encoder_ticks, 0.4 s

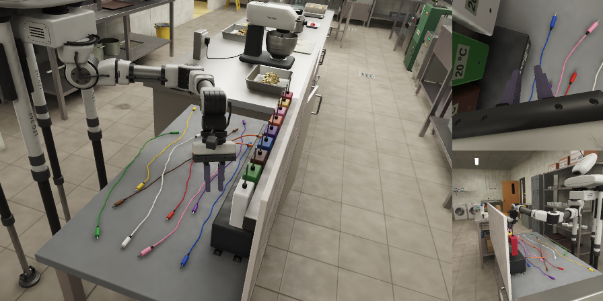R joints -31 87 79 95 93 76 -2, 803 -222 147, 20 -36 -91, -88 -48 -1, 23. Torso joints 666. Base. Camera 1002 -885 717, -22 81 -55, 95 31 9
1692,3037,2950,3127,3109,2918,2031,23,666,0,0,2048

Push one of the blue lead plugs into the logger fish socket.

1818,3003,2979,3017,3088,2917,2225,23,670,0,0,2048
